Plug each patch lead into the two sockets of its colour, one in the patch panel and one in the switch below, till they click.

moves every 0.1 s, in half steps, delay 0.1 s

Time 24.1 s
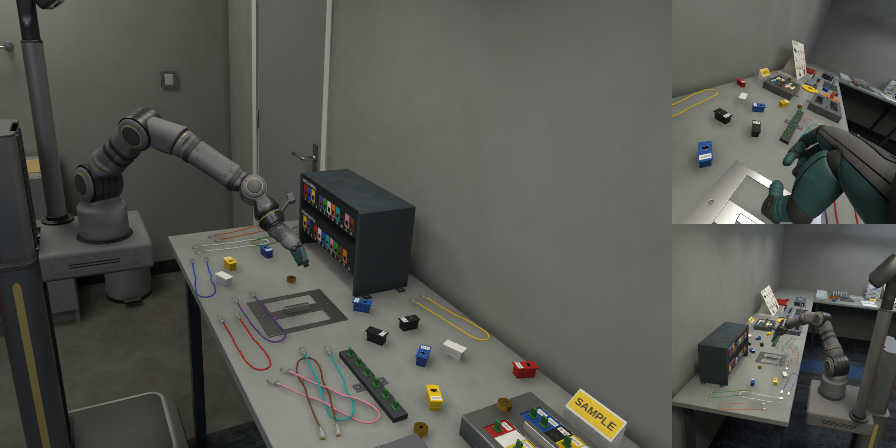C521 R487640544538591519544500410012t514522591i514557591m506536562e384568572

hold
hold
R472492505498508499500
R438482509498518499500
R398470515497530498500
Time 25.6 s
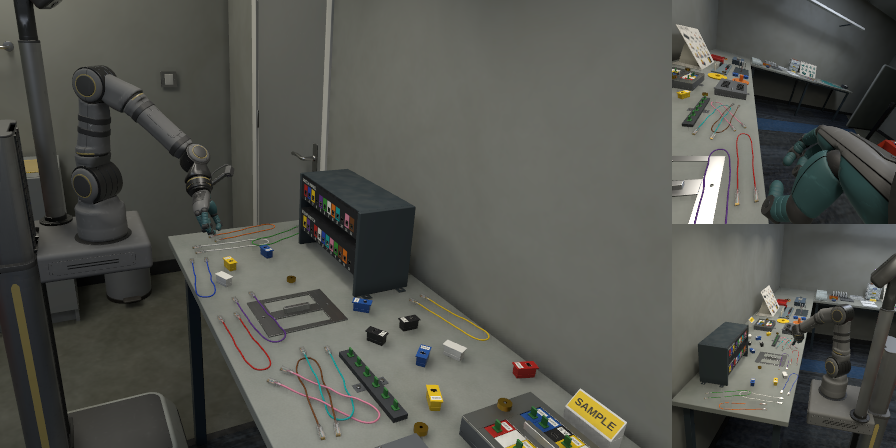C521 R428625556544588481476491403012t514522591i514557591m506536562e346545599

R411498640488588497500
R415500648488590497500
R416500651488592497500
R418500652489592495500
R422500645489588495500
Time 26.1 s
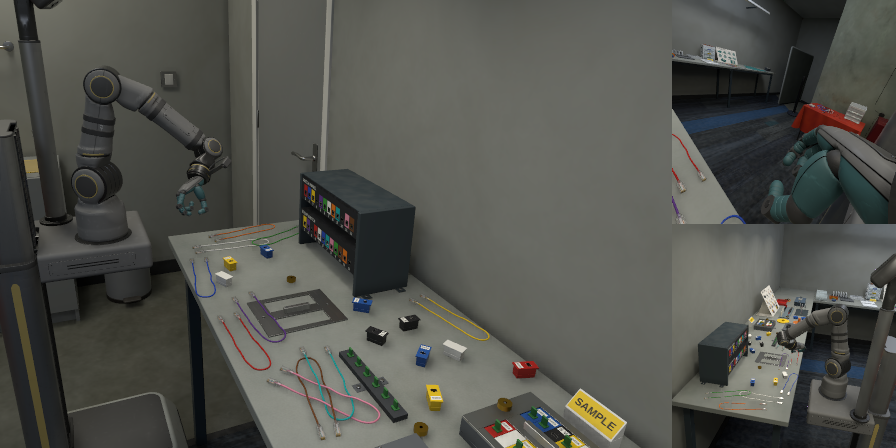C521 R410625583527583451425487435012t514522591i514557591m506536562e358547601

R435500620489572498500
R451500590493556500500
R464500567496542499500
R470500557497536501500
R473502554496534499500e538516487
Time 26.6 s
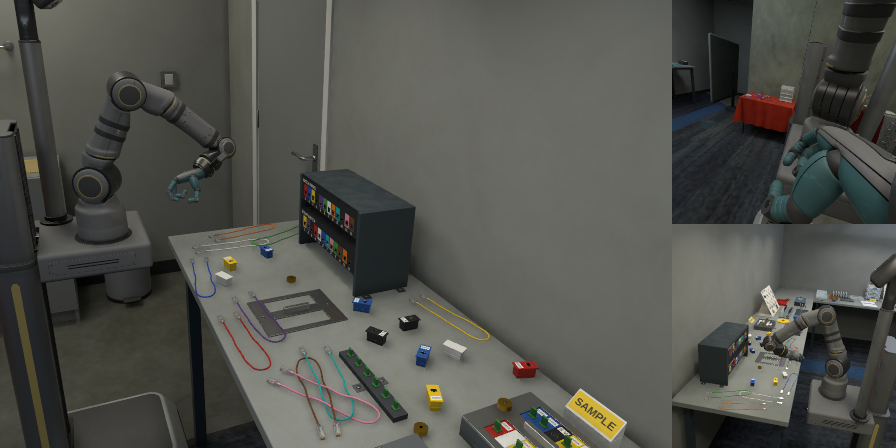C521 R398625604505579439404487475012t514522591i514557591m506536562e367550604

R473502554496534499500e562528448
R469502559495538497500e591552407
R466500564498542496500e607580387
R462496569498546496500e610604386
R466500578496552495500e606622410
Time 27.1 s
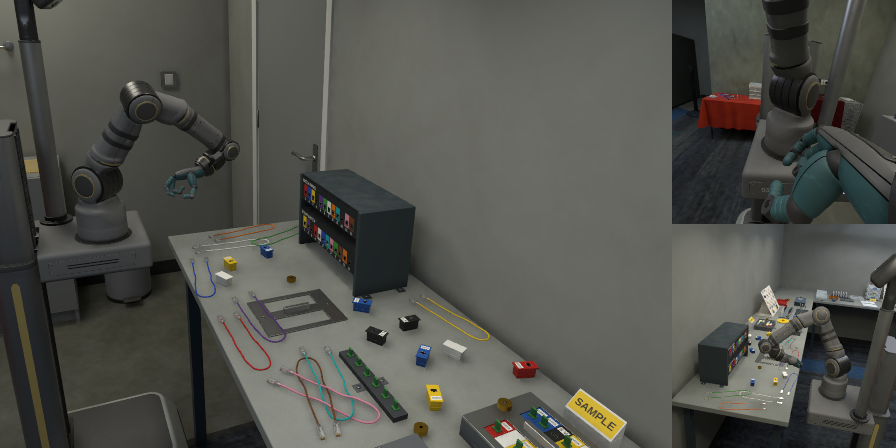C521 R391626616491577436401488500012t514522591i514557591m506536562e384561589

R471510599493560495500e598632446
R486526616493564495500e588630485
R509542625492562497500e571608524
R532558626493556495500e556588553
R553570628493552495500e547588569
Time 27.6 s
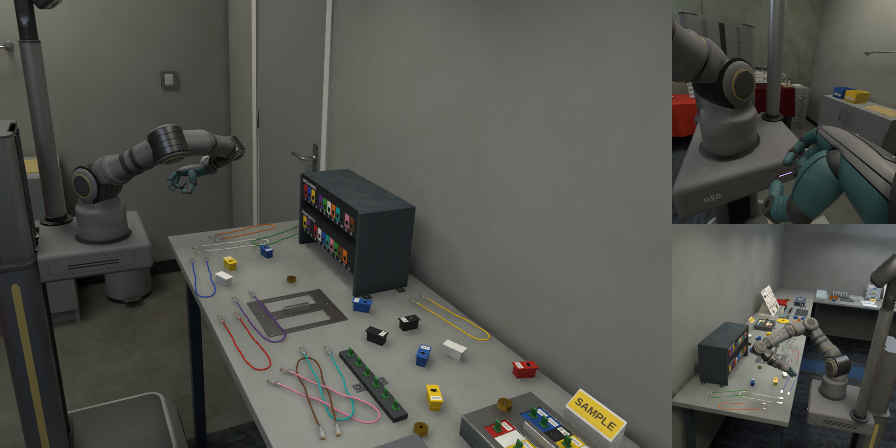C521 R386628634471575440407492535012t514522591i514557591m506536562e399581584

R565580632495550497500e543604578
R569584632495550497500e534608584
R570586628495548497500e520600587
R566582620495544494500e507582589
R557570605495538494500e499572587
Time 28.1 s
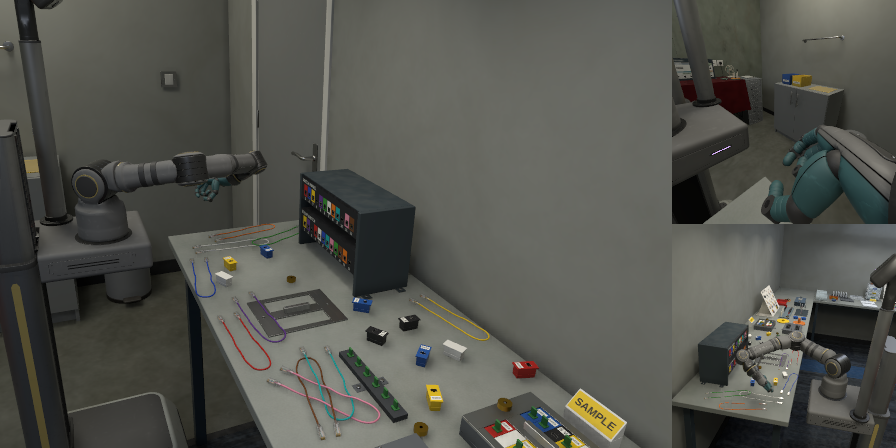C521 R399645663451573452427497568012t514522591i514557591m506536562e407604603

R542554580496530495500e495554567
R527536553498520496500e494536544
R515520527
hold
hold
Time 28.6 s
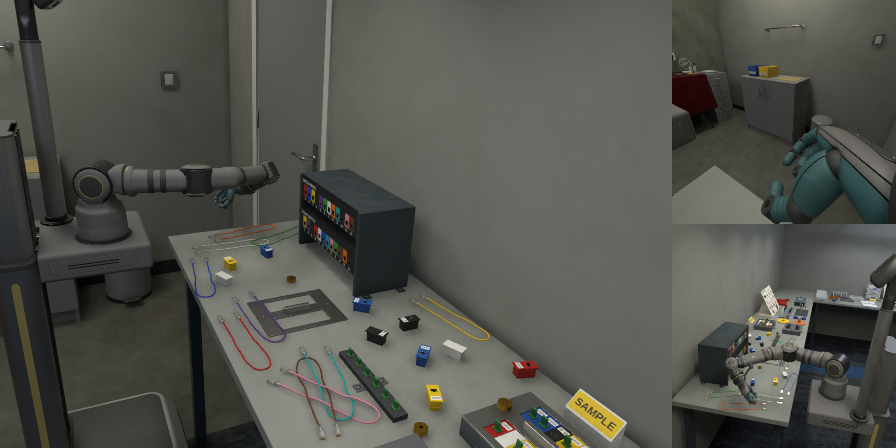C521 R406653677445573458439500580012t514522591i514557591m506536562e406611612

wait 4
R498500499
hold
hold
hold
R501518484
R504538469
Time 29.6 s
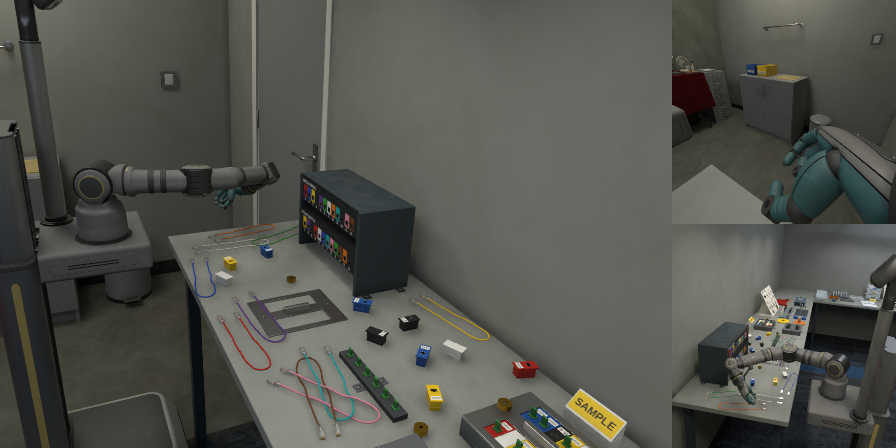C521 R406654677446573459439500580012t514522591i514557591m506536562e406611612

R505562450500498500500
R506576441500496500500
R504578442
R501572450500496500500
R498560464
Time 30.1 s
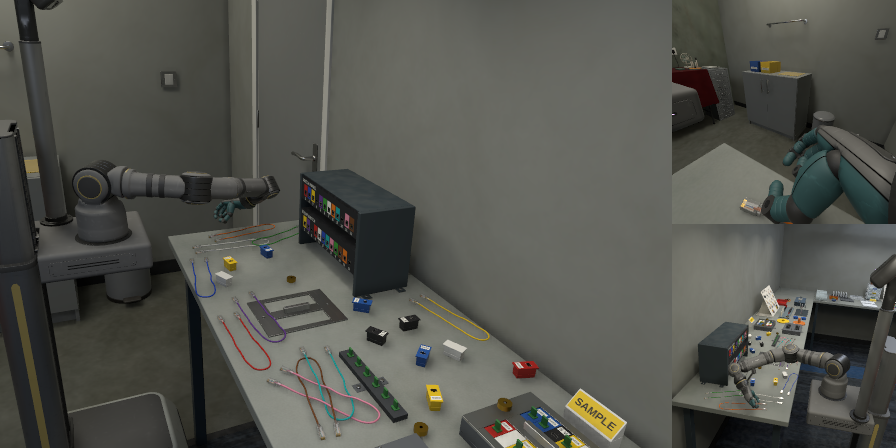C521 R407665668446573458438500579012t514522591i514557591m506536562e407615606

R493550478
R494538488
R493526493
hold
hold
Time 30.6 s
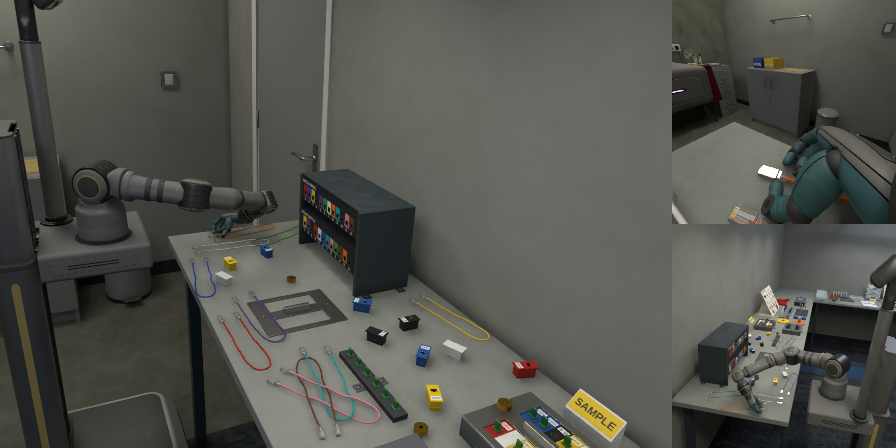C521 R406676663447573457437500578012t515522590i514557591m506536562e407619603

hold
Rt500505500i500496500
hold
hold
R501504498i500496501
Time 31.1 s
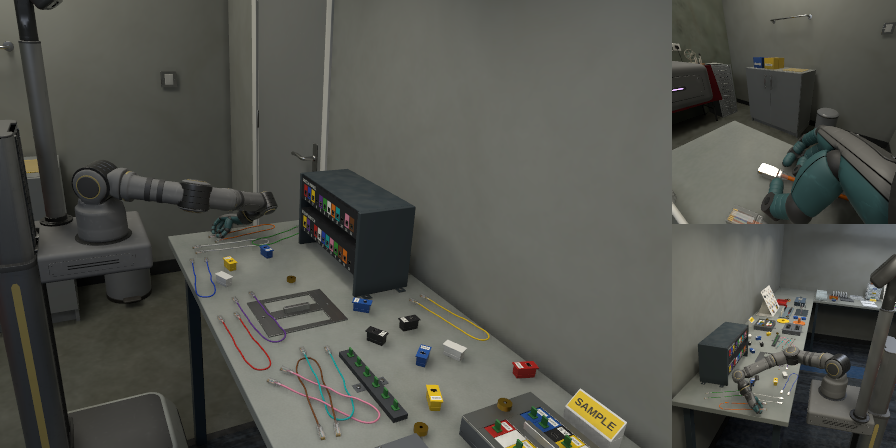C521 R405676663447573457437500578007t515525590i515554591m506536562e407619603

Ri500496501
Rt499501500
Rt499502500i500496501
Rt499503500i500496501
Rt499499500i500496500
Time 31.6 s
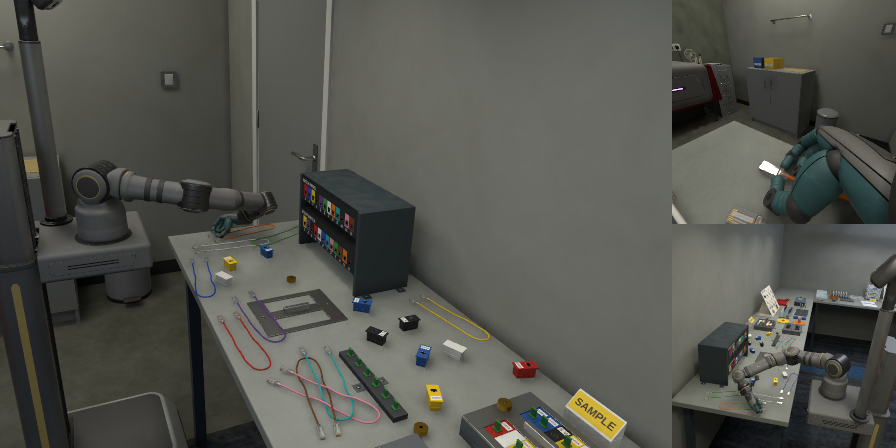C521 R405676663447573457437500578003t515527590i515549591m506536562e407619603

Rt500503499i501497499
Rt501509495i502491495m500500498
Rt501515492i503487492m500500497
Rt501516491i503486491
Rt501516492m500500497
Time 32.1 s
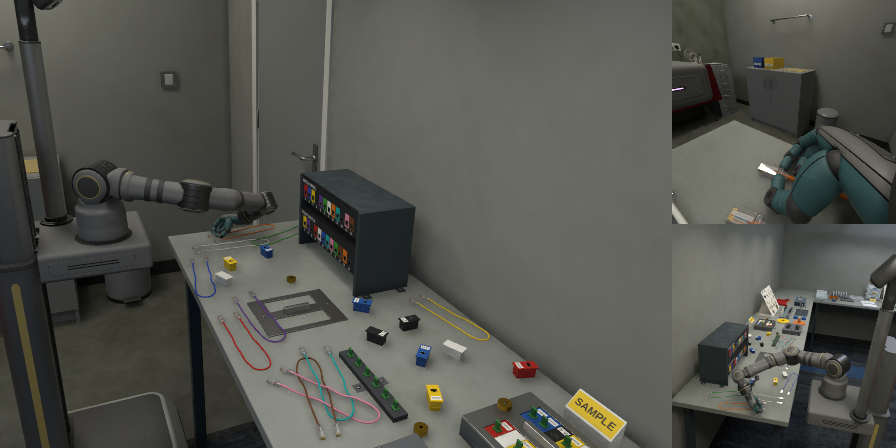C521 R405676663447573457437500578001t516528590i516548591m506536560e407619603

Rm500500497
hold
Rm500500497
hold
R501502498
R501488498m500501498
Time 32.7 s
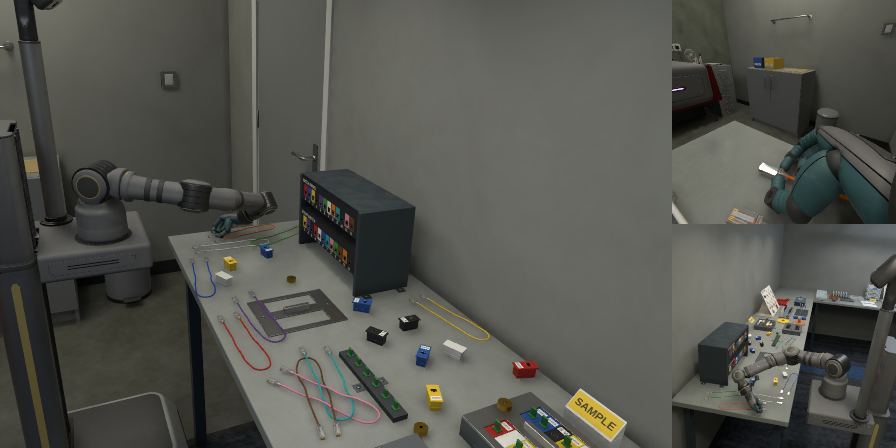C521 R405676663447573457437500578001t516528590i515548591m506536555e407619603

R501472498502500497500
R503446502510498490500
R505426503520496478500t501512494i503489494m500501499e505458457
R508412506535494463500t500507496i501493496m500501499e502442433
R510406507547492450500
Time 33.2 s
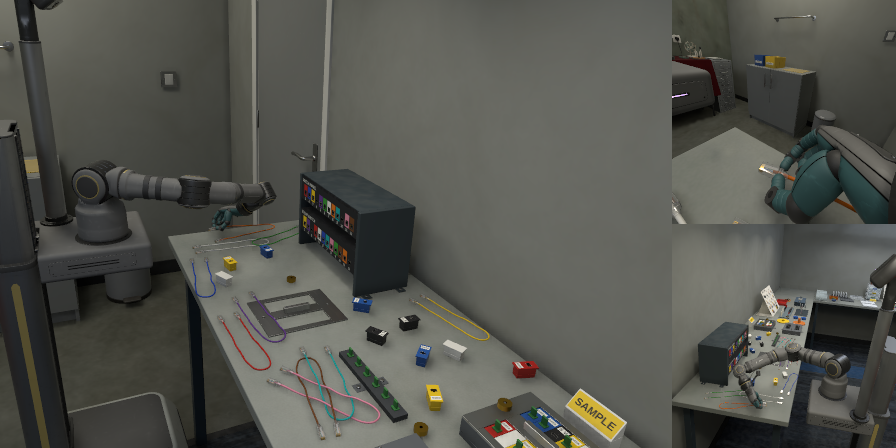C521 R406666664455582464436499577002t515529590i515548592m506538553e408613596

R512404508551486443500t500507497
R510406510550480442500
R511410512532464449500
R510416514511448459500
R507428515484432467500t501508496
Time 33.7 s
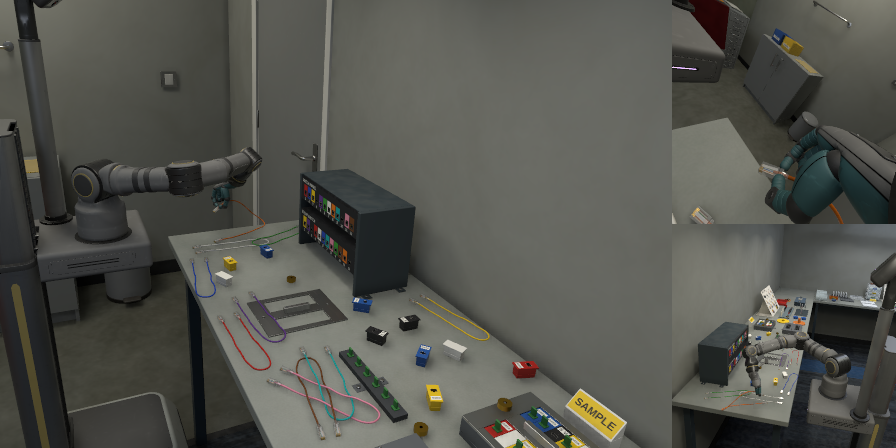C521 R410648667494599485423505564002t515528590i515548592m506538553e406599587

R505436513465424476500t500507497
R504440512453420480500t501508496e485456638
R502440511448420481500t501509496i502491495e471456641
R500440510446418480500t501511495i502489494e456450635
R500442510446418480500t501512493i503488492e434430627
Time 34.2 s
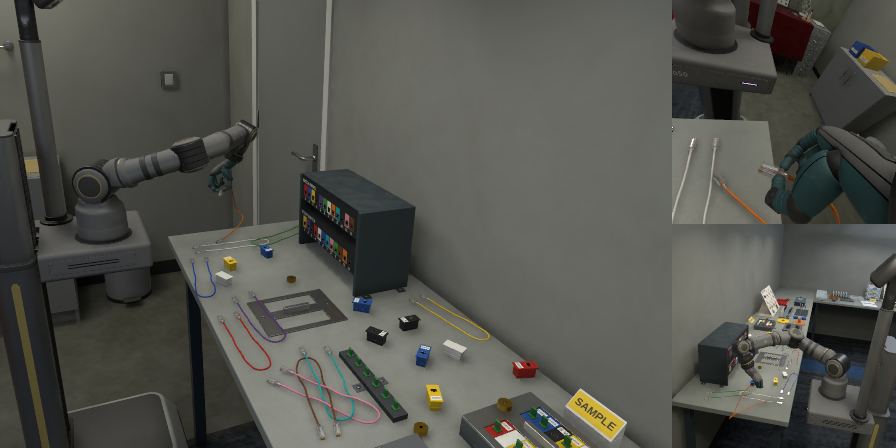C521 R412636668524590463405529509002t515529590i516548592m506538553e403589612

R499444509446418480500t501514492i502487491e406408622
R500442507446420480500t502515492i501485490e380400614
R501438506448420481500t502515491e370410598
R505436503448420481500e379430574
R506438502448420481500e400446547
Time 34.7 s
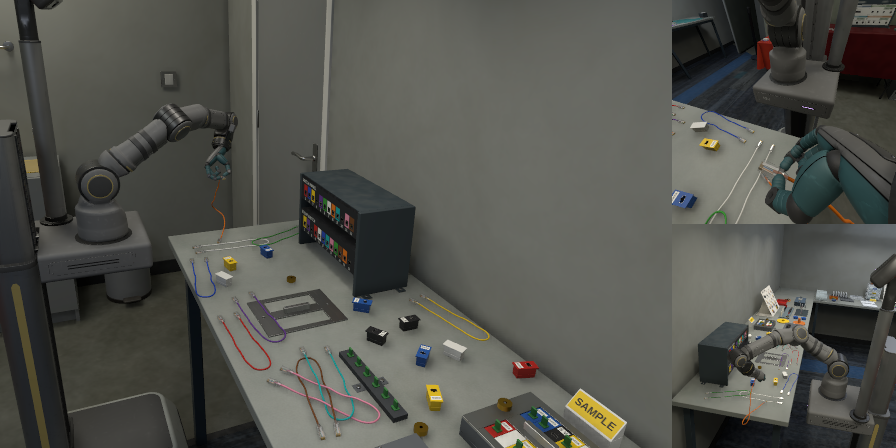C521 R413624670559568456423532445002t515529590i515548592m506538553e381572634

R504440501448420481500e414454526
R503442499448420481500e418452509
R504440498449420479500e417448494
R498428492453424477500t502512494i503489493e421440470
R493412485461428476500t501507497i501493496
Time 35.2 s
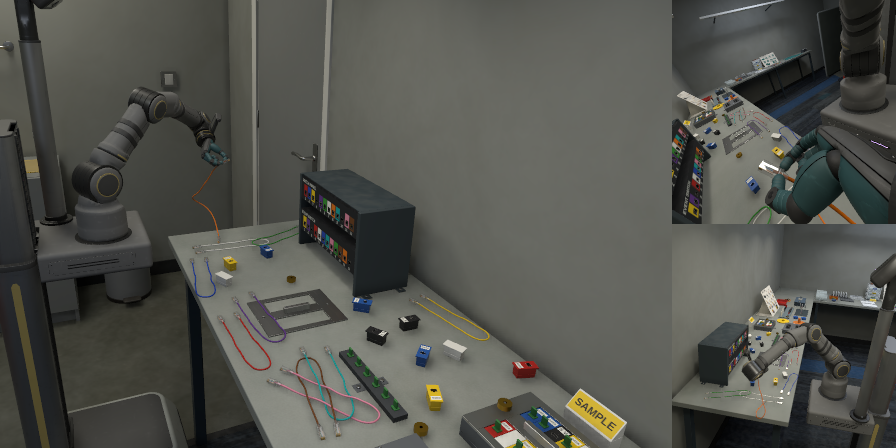C521 R414611671587545478470513406002t515529590i515548592m506538553e364561636

R481380475473434469500
R472354466485440465500
R464338461495446465500
R463336458500450464500t501509496i502492495
R463338458505454467500t501510495i502490494
